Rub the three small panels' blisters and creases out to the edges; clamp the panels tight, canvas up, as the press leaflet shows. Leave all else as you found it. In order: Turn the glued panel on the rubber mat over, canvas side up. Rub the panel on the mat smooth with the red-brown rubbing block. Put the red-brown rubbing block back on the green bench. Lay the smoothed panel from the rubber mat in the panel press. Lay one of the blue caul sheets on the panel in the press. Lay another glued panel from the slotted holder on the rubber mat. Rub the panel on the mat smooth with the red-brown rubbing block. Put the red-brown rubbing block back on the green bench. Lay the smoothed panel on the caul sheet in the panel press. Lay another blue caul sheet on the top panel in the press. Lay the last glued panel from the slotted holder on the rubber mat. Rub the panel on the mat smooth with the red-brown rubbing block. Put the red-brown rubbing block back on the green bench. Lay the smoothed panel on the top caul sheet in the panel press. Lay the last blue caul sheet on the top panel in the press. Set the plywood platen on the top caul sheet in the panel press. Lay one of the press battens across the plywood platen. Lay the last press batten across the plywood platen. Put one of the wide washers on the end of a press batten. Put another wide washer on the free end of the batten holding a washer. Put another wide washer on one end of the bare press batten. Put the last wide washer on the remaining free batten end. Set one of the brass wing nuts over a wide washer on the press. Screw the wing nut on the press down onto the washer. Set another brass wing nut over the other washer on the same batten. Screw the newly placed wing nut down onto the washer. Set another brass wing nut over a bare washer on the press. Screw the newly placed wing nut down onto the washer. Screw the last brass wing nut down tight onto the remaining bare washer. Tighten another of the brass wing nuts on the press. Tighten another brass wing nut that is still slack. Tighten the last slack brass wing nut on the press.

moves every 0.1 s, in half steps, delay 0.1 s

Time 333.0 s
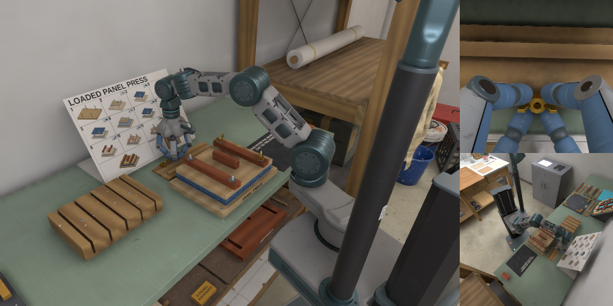C533 R451660496500600501401500487018t500482657i519500657m500519658r482500658e514581464

Rt500505500i496500500m500500499r501500499
R499506499t500502499i497500498m500495497r505500497
Rt500504497i493500496m500490495r510500495
hold
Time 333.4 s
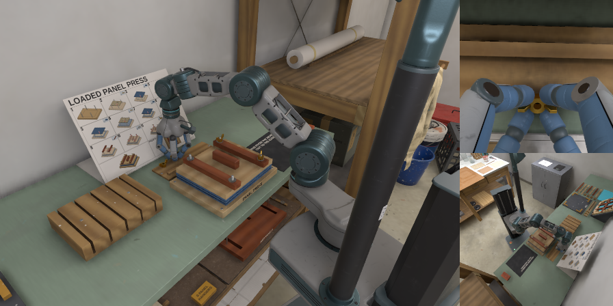C533 R451660496500600501401500487016t500484658i518500657m500518658r483500658e514581464

Rm500491496r509500496
Rr508500496
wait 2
R501498499
R501488499
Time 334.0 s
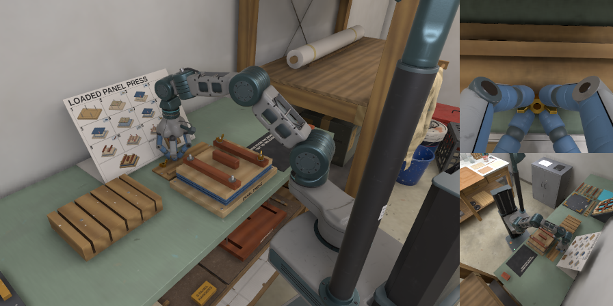C533 R450660496500600501401500487015t500484657i517500656m500518657r484500658e514581464

R503462497500498500500
R507436490499492501500
R528426468500476500500
R551426444500456500500
